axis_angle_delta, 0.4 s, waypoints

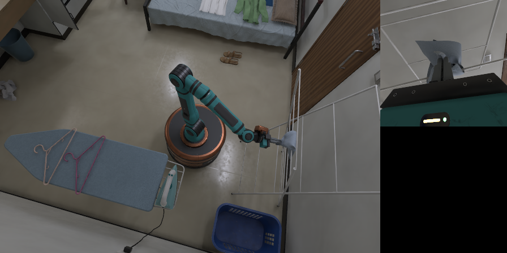R 176 570 993, -13 98 -17, -99 -14 0, 2. Camera 750 101 2223, -39 -8 -92, -25 97 2

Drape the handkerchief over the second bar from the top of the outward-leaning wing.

position: 0.0 0.9 -3.7; rotation: -0.63 -0.10 0.77 0.1; gripper: 0.0
